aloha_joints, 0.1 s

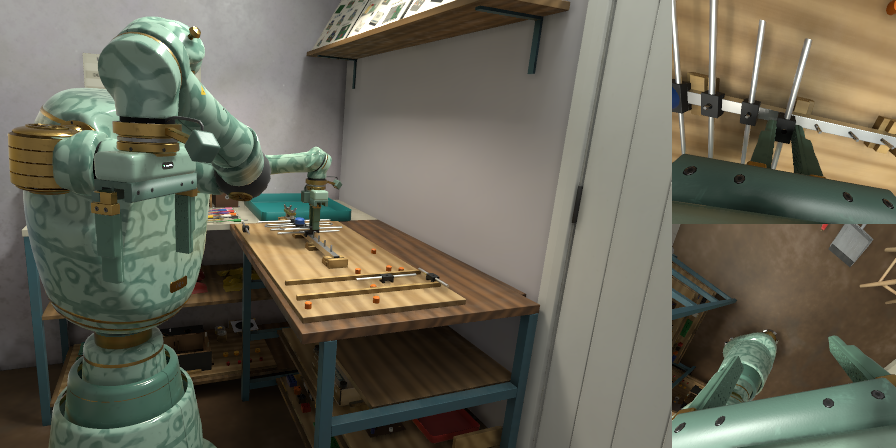R joints 98 -24 60 114 9 161 17, 412 -390 271, 0 0 -100, 0 -100 0, 110. L joints 133 121 -116 115 119 -122 78, 264 567 90, 0 0 -100, 64 -77 0, 21. Torso joints 249. Base. Camera 761 -813 440, -28 93 -23, 95 30 6
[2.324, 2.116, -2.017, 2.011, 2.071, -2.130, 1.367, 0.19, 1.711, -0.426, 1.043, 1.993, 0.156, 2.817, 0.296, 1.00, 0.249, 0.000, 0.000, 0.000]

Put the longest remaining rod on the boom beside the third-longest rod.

[2.332, 2.119, -2.037, 2.006, 2.050, -2.111, 1.353, 0.00, 1.711, -0.426, 1.043, 1.993, 0.156, 2.817, 0.296, 1.00, 0.249, 0.000, 0.000, 0.000]
